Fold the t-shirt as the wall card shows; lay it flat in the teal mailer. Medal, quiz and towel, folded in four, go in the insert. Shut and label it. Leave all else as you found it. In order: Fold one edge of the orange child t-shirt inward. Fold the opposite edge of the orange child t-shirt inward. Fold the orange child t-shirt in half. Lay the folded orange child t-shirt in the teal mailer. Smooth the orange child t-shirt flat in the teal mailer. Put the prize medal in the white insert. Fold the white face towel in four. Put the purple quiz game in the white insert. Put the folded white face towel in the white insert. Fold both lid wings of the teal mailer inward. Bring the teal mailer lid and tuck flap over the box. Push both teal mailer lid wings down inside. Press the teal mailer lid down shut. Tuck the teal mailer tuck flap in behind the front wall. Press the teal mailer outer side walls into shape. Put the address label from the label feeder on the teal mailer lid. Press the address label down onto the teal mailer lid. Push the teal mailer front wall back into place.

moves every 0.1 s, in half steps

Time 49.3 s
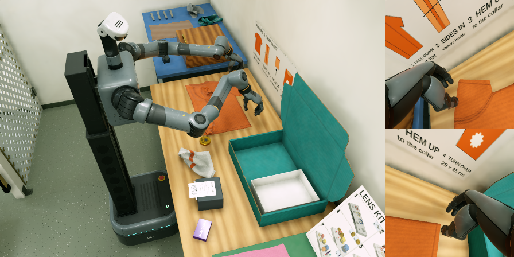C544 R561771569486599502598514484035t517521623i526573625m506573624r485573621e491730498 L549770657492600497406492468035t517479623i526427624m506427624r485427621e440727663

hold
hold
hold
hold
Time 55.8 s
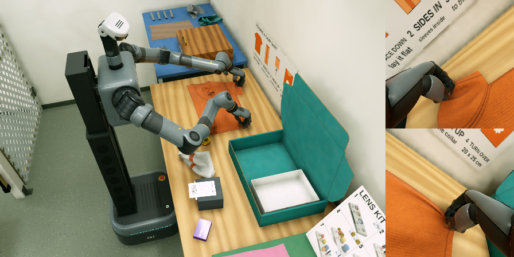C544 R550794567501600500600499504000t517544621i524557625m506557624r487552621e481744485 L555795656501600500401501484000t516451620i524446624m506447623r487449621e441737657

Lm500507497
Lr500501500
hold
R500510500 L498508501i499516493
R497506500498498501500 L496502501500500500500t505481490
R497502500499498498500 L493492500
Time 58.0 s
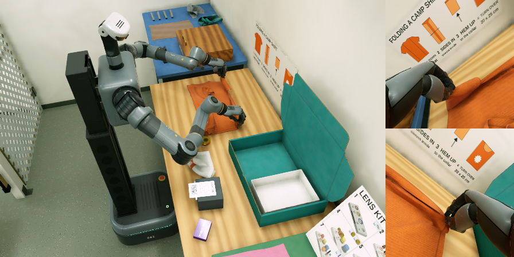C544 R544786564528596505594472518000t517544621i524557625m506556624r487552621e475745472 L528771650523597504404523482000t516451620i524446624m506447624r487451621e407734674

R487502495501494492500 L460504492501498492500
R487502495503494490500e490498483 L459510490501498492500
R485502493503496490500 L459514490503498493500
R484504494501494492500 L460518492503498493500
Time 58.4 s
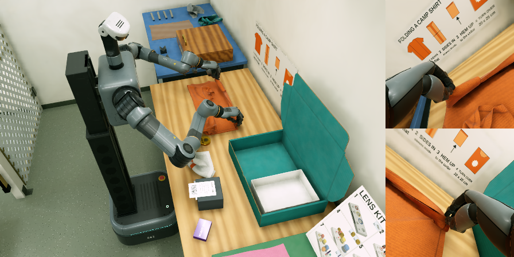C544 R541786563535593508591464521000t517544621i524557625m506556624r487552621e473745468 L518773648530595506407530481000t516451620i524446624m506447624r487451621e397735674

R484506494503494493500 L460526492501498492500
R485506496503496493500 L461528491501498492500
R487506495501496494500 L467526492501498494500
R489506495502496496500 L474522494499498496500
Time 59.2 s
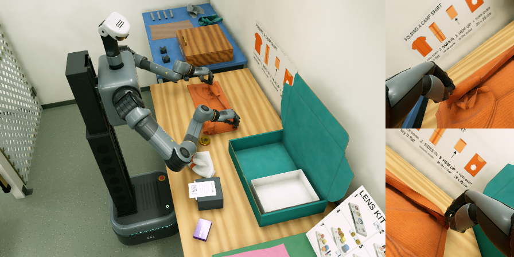C544 R537788562540591511588458525000t517544621i524557625m506556624r487552621e469746464 L508781646536593508409537480000t516451620i524446624m506447624r487451621e384741670

hold
hold
hold
R498500501 L494500499
R497502500500498497500 L487502499500498497500
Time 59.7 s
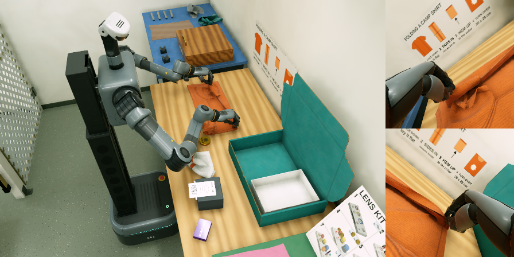C544 R537788562540591511587458525000t517544621i524557625m506556624r487552621e469746464 L508781646536593508409537480000t516451620i524446624m506447624r487451621e384741670

R493504497 L480508497503498493500
R489506495502496496500 L474512494503498490500
R487506495503494493500 L468514493503496490500e459516480
R487506495503494493500 L465516495503496490500
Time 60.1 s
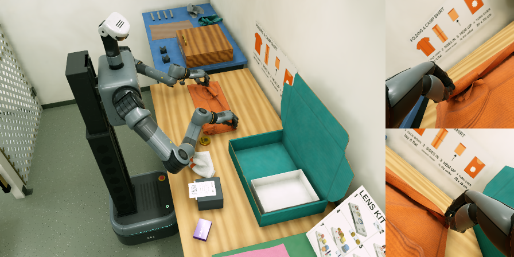C544 R535789561543589514585454527000t517544621i524557625m506556624r487552621e467747462 L502784645542590511413543478000t516451620i524446624m506447624r487451621e377745666

R487508495503496493500 L465518495501496492500
R485508493503496493500 L467520494501496492500
R485508493501496494500 L471520494501496492500
R488506494502496496500 L475518496501496494500
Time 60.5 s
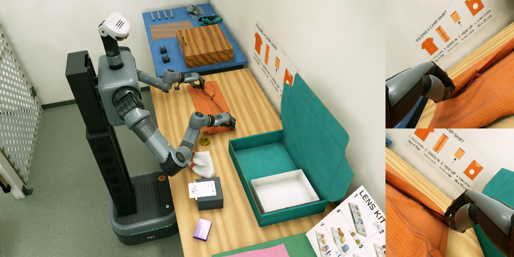C544 R532791560547587517582450529000t517544621i524557625m506556624r487552621e464747459 L495788643547587513416549476000t516451620i524446624m506447624r487451621e367749659

R492504496502496496500 L483512497500496497500
R493504497 L490508500
Re503496498 L496506501
R500500500
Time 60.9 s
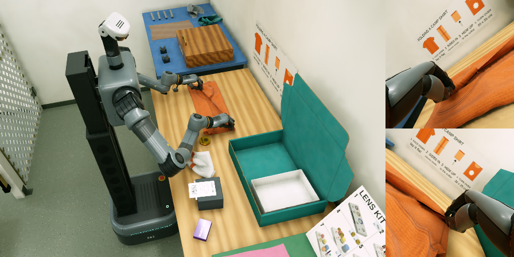C544 R531791560548586518580449530000t517544621i524557625m506556624r487552621e463747458 L493790643547587514417549475000t516451620i524446624m506447624r487451621e364751656

hold
hold
L500498500502500499500
hold
R503500500 L502500499
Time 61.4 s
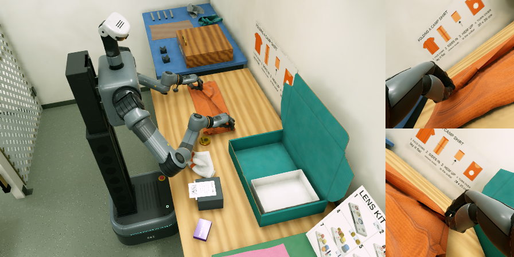C544 R531791560548586518581449530000t517544621i524557625m506556624r487552621e463747458 L493790643548587515417550476000t516451620i524446624m506447624r487451621e364751656

R508502501 L506502501
R513502501500500497500 L507502503499500498500
R513500501 L508502501
R511500502 L507502500
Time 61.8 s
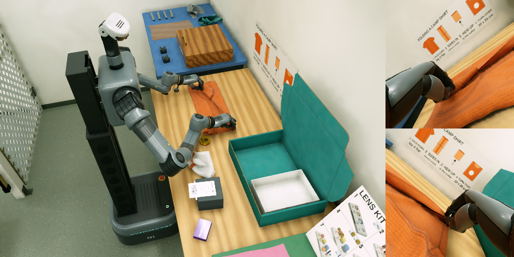C544 R533791560549585518580448530000t517544621i524557625m506556624r487552621e464747459 L494790644548586514417550475000t516451620i524446624m506447624r487451621e365752656

R514502502502500499500 L507502500
R511502502 L506502501
R506500501
hold
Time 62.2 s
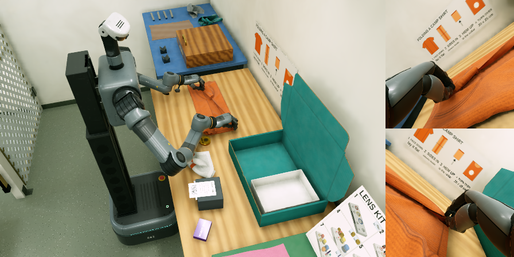C544 R535792561549585519580447529000t517544621i524557625m506556624r487552621e464747460 L495791644548586514417550475000t516451620i524446624m506447624r487451621e366752656

hold
hold
Rt503516493i499485494m500495498r500501500 Lt504487494i499512495m500505498r500498500
Rt501504499i499493498m500498500r500504500 Lt502500500i500504498m500500499r500495500
Rt500494503i500499500m500501501r500505500 Lt501511503i500498500m500496500r499493500
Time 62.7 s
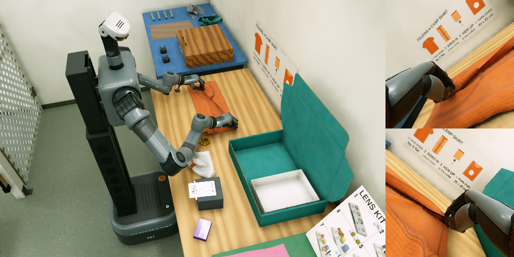C544 R535791561549585519580447529000t517543621i524557625m506556624r487554621e464747460 L495791644548586514417550475000t516453620i524445624m506446623r487448621e366752656

Rt500492503i500501500r500504500 Lt501513503i500497500m500495501r499494500
Rt500492502i500501500
Rt500494501m500501500r500502500 Lt500507502i500496501m500497501r500496500
Rt500496500i500502500m500503500r500503500
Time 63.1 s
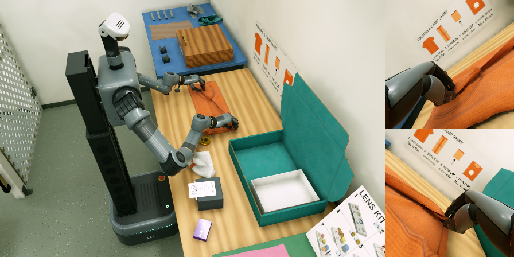C544 R535791560549585519580447529007t517535624i524558625m506558624r486558621e464747460 L495791644548586514417550475008t517465624i525441625m506442625r486442621e366752656

Rt500498500 Li500498500m500498500
hold
Rt500499500i500502500m500501500r500502500 Lt500501500i500499500m500499500r500499500
Rt500498500i500503500m500502500r500503500 Lt500502499i500498500m500498500r500497500
Ri500502500 Li500498500m500498500
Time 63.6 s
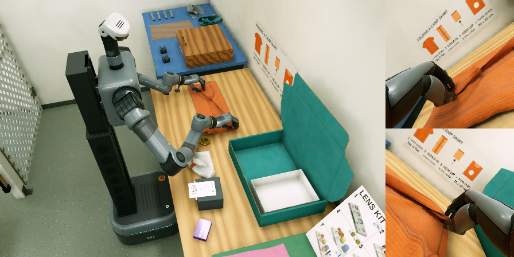C544 R535792560549585519580447529012t517533624i525561625m506561624r486562621e464747460 L495790644548586514417550475012t516467623i525439625m506439625r486439621e366752656

Rt500498500r500501500
Rt500498500i500501500m500502500r500501500 Lt500502500i500498500m500498500r500498500
R494500499t500498500i500502500r500501500 L494500499
R486498498t500497500 L486500498t500503500i500497500m500497500r500498500e489488505
R474496494497500502500t500495500i500503500m500503500r500503500 L474496494498500504500t500504500i500497500m500497500r500497500e483478510
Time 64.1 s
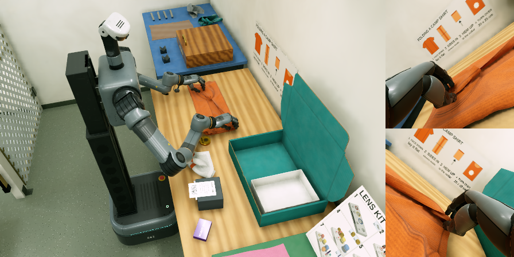C544 R534791560549585519580447529016t517531624i525563625m506563624r486563621e463747459 L494791643548586514417550475017t516470623i525437625m506436625r486436621e365751656

R465494493496498505500t500497500i500501500m500502500r500502500 L465492493499500508500t500503500r500498500
R464486491496498512500t500495500i500505500m500505500r500505500 L463484492496502512500t500504500i500496500m500496500r500496500
R467478489493498517500t500499500i500502500m500502500r500502500 L466476490496504515500t500502500i500497500m500497500
R472466485491494521500t500496500i500505500m500505500r500505500e514454475 L474468487495508521500t500504500i500496500m500496500r500496500
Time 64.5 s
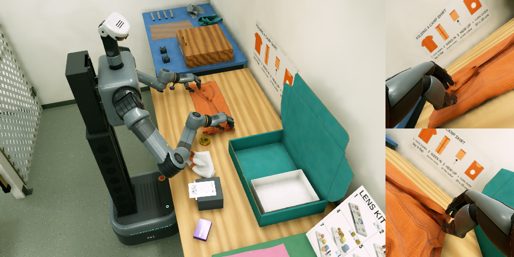C544 R527789559544588517583453532024t517526624i525567625m506567624r486567621e463744456 L487788642542590512414544475025t516474623i525433625m506433625r486433621e361743660

R476458483490490527500t500498500i500502500m500502500r500502500 L480460485495510523500t501502500i500498500m500498500r500498500
R480456482489488525500t500495500i500504500m500504500r500504500 L490458485496512522500t501504500i500496500m500496500r500496500
R483458483491488521500t500498500i500501500m500501500r500501500 L498462484495514521500i500498500m500498500r500498500
R487464485493490517500t500496500i500504500m500504500r500504500 L504466488497512517500t500504500i500496500m500497500r500497500
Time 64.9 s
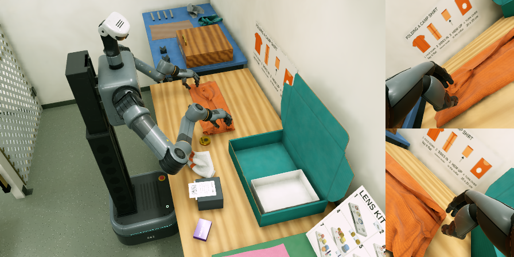C544 R521780554524596512586473543032t517523624i526571625m506571625r485571621e466732450 L483779638527596505405527482033t517478623i526429625m506428625r485428621e367727671

R491472487494492512500 L505474489499510513500i500498500m500498500r500498500e536434533
R492474489494494509500 L504478488498510511500e555382539
R493474490495494511500t500498500i500502500m500502500r500502500 L501482492498508511500t500502500i500499500m500498500r500498500e572338532
R494470487495492511500i500501500m500501500 L502488499e561360513
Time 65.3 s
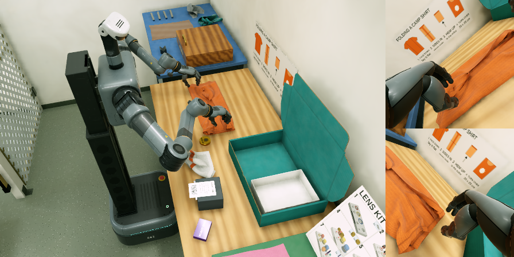C544 R518774552515598508586482548038t516520624i526574625m506574625r485574621e467724447 L484774636518598502402518489038t517480623i526426625m506426625r485426621e378703679

R494472487494492509500 L501494502i500499500
R495482493 L498498501
hold
hold
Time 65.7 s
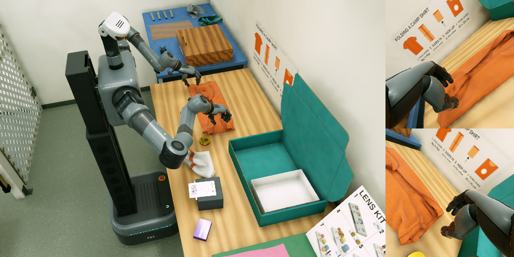C544 R517770550511599506584487552039t516519624i526575625m506575625r485575621e468719446 L484773636517598502402518489040t517481623i526426625m506425625r485425621e382695679

hold
hold
hold
R499500496 L502500499500502500500 B500500501
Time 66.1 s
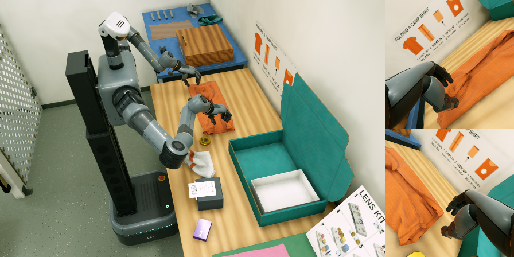C544 R517770550511599506585487552039t516519624i526575625m506575625r485575621e468719446 L484773636517598502402518489040t517481623i526425625m506425625r485425621e382695679

L500500514500500500500e466554497 B500500505
R500500493 L502494513500496500500e505476497 B500500509
R499498491500502500500 L506504488498504501500e530472504 B500500514
R501500487500504500500 L507494500503500500500e501512502 B500500516
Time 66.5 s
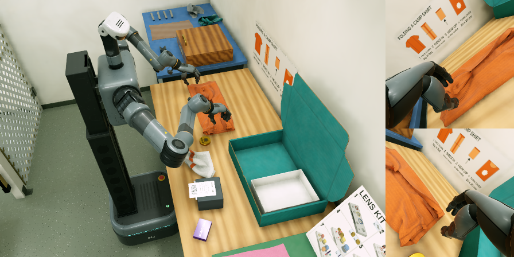C544 R517770551511599506584487553039t516519624i526575625m506575625r485575621e469718446 L483773638517598502402517488040t517481623i526425625m506425625r485425621e380694679

R502502482500504500500 L510496500500498500500e487548502 B500500519
R498498477500506500500 L514504478500508500500e499572506 B500500521
R499498474500506500500 L523504457500514500500e515586504 B500500521
R500500468498506501500 L525500463500510500500e521564502 B500500521
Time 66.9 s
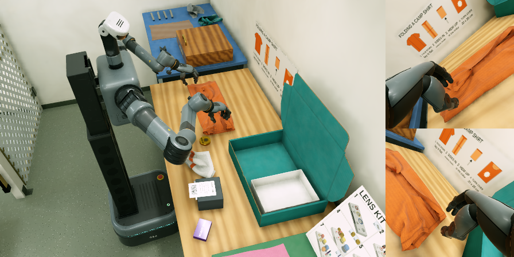C544 R517770554511599507582487555039t516519624i526575625m506575625r485575621e472715448 L481773640517599503402517486040t517481623i526425625m506425625r485425621e372709679

R502500464500508500500 L525498473500508500500e524534503 B500500519
R502500464500508500500 L523500477500508500500e527524503 B500500518
R500500468500508500500 L521500478500506500500e530522504 B500500515
R499500474500506500500 L518500480500506500500e524520503 B500500513
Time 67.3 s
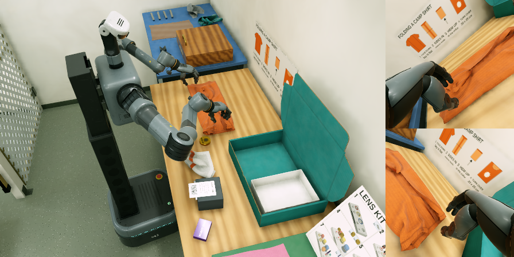C544 R517770554511599507583487555039t516519624i526575625m506575625r485575621e474711449 L481773639517599503402517486040t517481623i526425625m506425625r485425621e370716678

R500502476500506500500 L516500481500506500500e517516503 B500500509
R502500479 L514500485500504500500e514512502 B500500505
R500500483500504500500 L512498486500504500500e516510501
R500500486 L509500489500504500500e511508502
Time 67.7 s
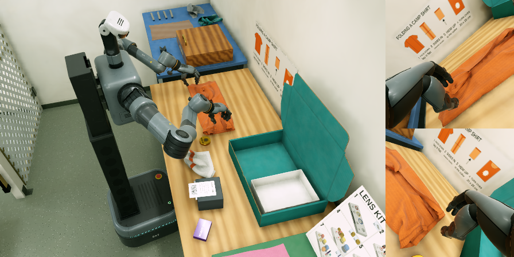C544 R517770552511599507584487553039t516519624i526575625m506575625r485575621e473707448 L482773637517599502402517488040t517481623i526425625m506425625r485425621e372719678

R500500490500502500500 L507500493
R499500496
hold
L500500500
hold
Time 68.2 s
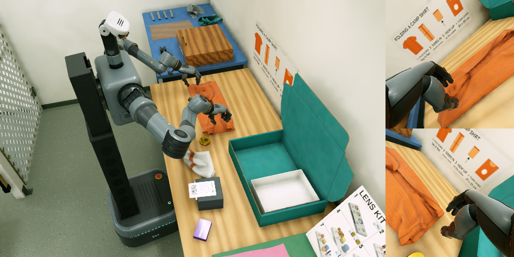C544 R517770550511599506584487553039t516519624i526575625m506575625r485575621e472706447 L484773636517599502402517489040t517481623i526425625m506425625r485425621e373720678

hold
hold
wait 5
Re496516498 Le501502502
R498500501e492532496
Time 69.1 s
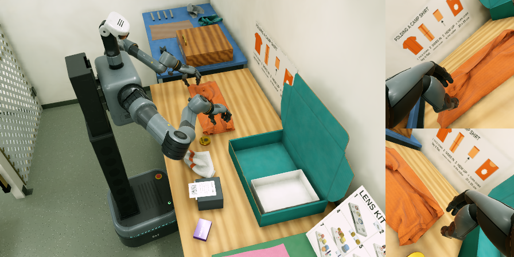C544 R517770550511599506584487553039t516519624i526575625m506575625r485575621e471707447 L484773636517599502402517489040t517481623i526425625m506425625r485425621e373720679

Re488550496
Re486554498
R500500500e482560496
Re481568501
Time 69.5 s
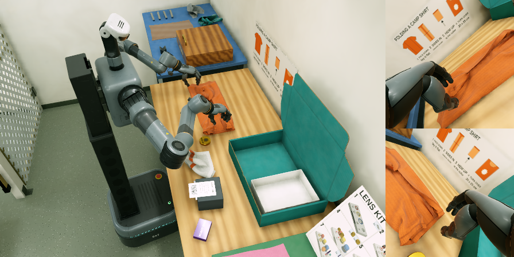C544 R517770550511599507584487553039t516519624i526575625m506575625r485575621e468719446 L484773636517599502402517489040t517481623i526425625m506425625r485425621e373720679

Re479574505
R500500503e479578508
Re479582515
Re477580516
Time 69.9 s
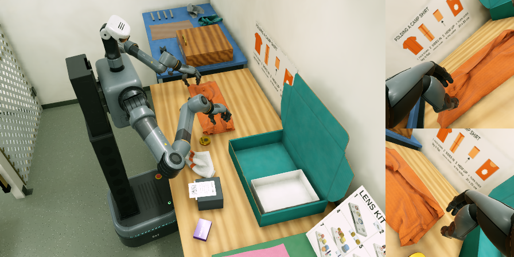C544 R517770550511599507584487552039t516519624i526575625m506575625r485575621e464736448 L484773636517599502402517489040t517481623i526425625m506425625r485425621e373721679

Re477576519
Re477574526
R498500501500498500500e478572531 Le500512500
Re482568533 L500500497e493556490
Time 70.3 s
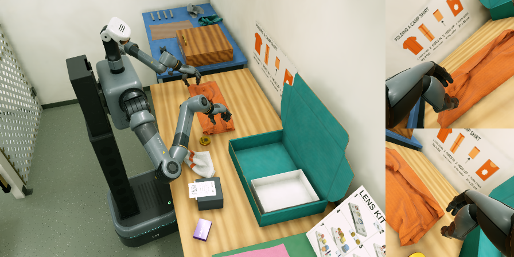C544 R517770550511599507584487553039t516519624i526575625m506575625r485575621e458752453 L484773636517599502402517489040t517481623i526425625m506425625r485425621e373722679

Re483564534 L500500497e487606475
R501498502e485558538 L500498500e487628460
Re487552536 Le493624451
Re488548535 L501500502e500612448
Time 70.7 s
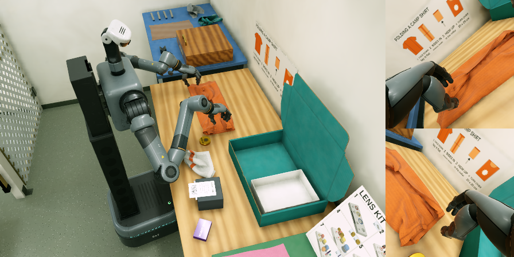C544 R517770550511599507584487553039t516519624i526575625m506575625r485575621e455765461 L484773636517599502402517489040t517481623i526425625m506425625r485425621e371747672

R500500500e490544534 L501500502e507596448
Re493540535 Le511582450
Re494536533 Le514570454
Re495534531 L500498500502500499500e516560457
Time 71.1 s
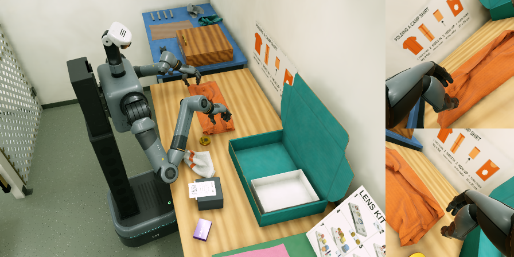C544 R517770550511599507584487553039t516519624i526575625m506575625r485575621e453774468 L484773636517599502402517489040t517481623i526425625m506425625r485425621e373765661

Re495530531 L500498500e515554460
Re498526528 Le518546463
R500498503e499524526 Le517540466
Re497522524 Le518534470
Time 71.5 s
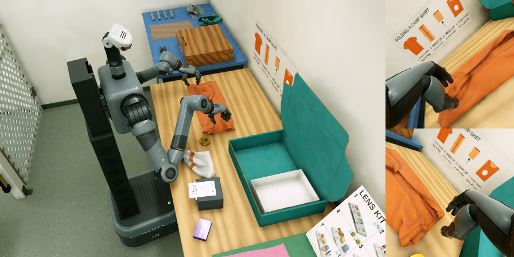C544 R517770550511599507584487553039t516519624i526575625m506575625r485575621e452780474 L484773636517599502402517489040t517481623i526425625m506425625r485425621e377776652

R500500500e498520521 Le516530474
Re498518518 Le515526477
Re500516517 Le515524480
Le513520481
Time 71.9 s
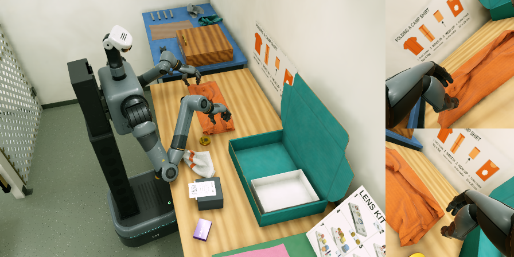C544 R517770550511599506584487553039t516519624i526575625m506575625r485575621e451784479 L483773636517599502402517489040t517481623i526425625m506425625r485425621e380782647

R500500500 Le500500500
hold
hold
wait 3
R500494500 L500494500
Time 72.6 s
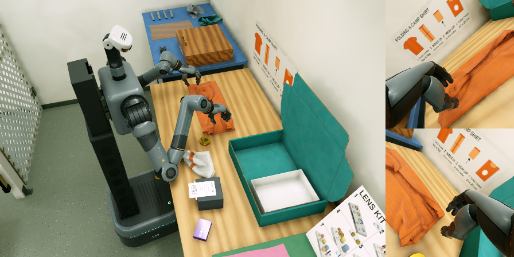C544 R517770550511599506584487553039t516519624i526575625m506575625r485575621e451784479 L484773636517599502402517489040t517481623i526425625m506425625r485425621e380782647

R500482500e501482502 L500480500e500482500
R502468499e497464500 L502468499e497464500
R500464500e496460498 L500464500e496460498
R499474498e499472498 L497474500e497472500
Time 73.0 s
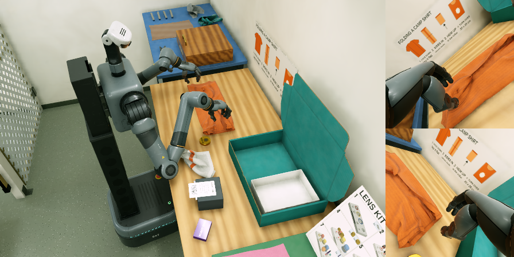C544 R517764550511599507584487553039t516519624i526575625m506575625r485575621e452778479 L484767636517599502402517489040t517481623i526425625m506425625r485425621e380776647

R500490500e499488498 Le499488498
hold
R500500500
L500498500
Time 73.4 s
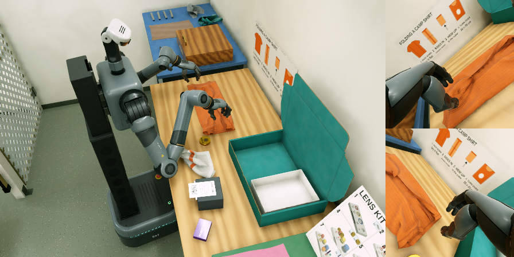C544 R517763550511599506584487553039t516519624i526575625m506575625r485575621e451776478 L484766636517599502402517489040t517481623i526425625m506425625r485425621e380775647

hold
hold
R500502507498494501500
R502510520496484501500
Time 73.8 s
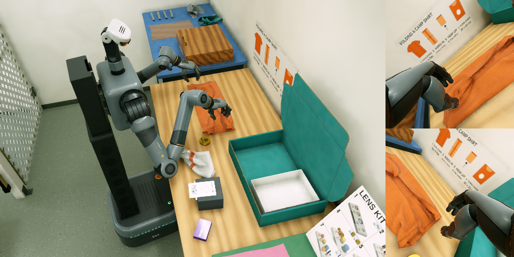C544 R517763551510599506583488554039t516519624i526575625m506575625r485575621e452776479 L483765636517599502402517489040t517481623i526425625m506425625r485425621e380775647

R501520536490470500500e529484492
R500528549487456502500e544472486
R500536556485444503500e556464485
R502544555483438504500e563458485
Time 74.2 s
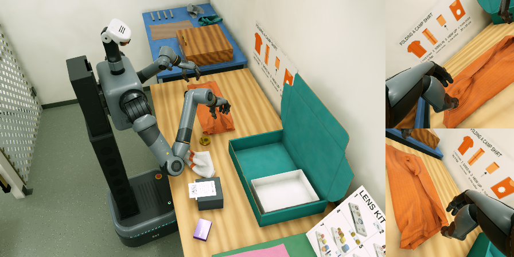C544 R517769560509600499562495578039t516519624i526575625m506575625r485575621e461771477 L483765636517599502402517489040t517481623i526425625m506425625r485425621e380774647

R505548548485434506500e567448484
R508546536487436509500e566438483
R513540522490440510500e563430482
R523532508495448511500e559424483
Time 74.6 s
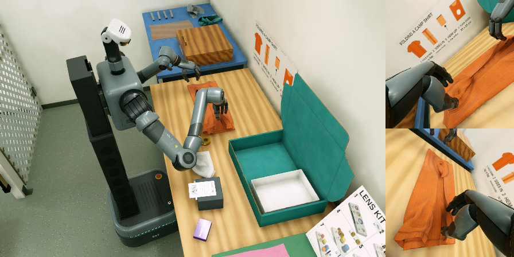C544 R519779569505599491519508598039t516519624i526575625m506575625r485575621e476758473 L484765636517599502402517489040t517481623i526425625m506425625r485425621e380774647

R531522495500458510500e551424481
R540510487506466508500e541426481
R543498482509476509500e533430484
R543490482511486505500e524438485
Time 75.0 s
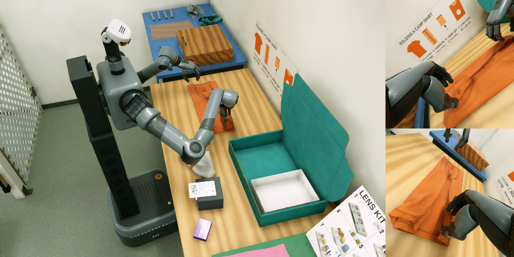C544 R527781567501600494492506599039t516519624i526575625m506575625r485575621e485742470 L484765636517599502402517489040t517481623i526425625m506425625r485425621e380774647

R539486482510492503500e516450488 L500500500
R530486486508494501500e510466493
R519490492e505476494
hold
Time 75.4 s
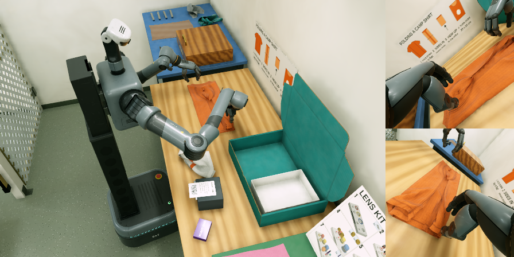C544 R533779564500600500487500599039t516519624i526575625m506575625r485575621e488733468 L484765636517599502402517489040t517481623i526425625m506425625r485425621e380774647

R502498499
hold
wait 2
R500500497 L502500499 B500500501
R501500494 L503500498e518524460 B500500504
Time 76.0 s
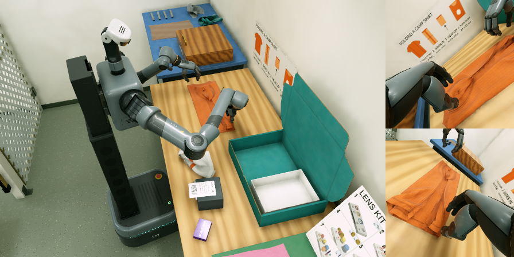C544 R533779564500600499487501599039t516519624i526575625m506575625r485575621e488733468 L484765636517599503402517489040t517481623i526425625m506425625r485425621e380775647

R500500493500502500500 L504500495500502500500e515518470 B500500507
R501500492 L504500492e505498504 B500500511
R500498490500502500500 L505500494500502500500e503490518 B500500514
R500498486500504500500 L510500493500504500500e506494513 B500500516
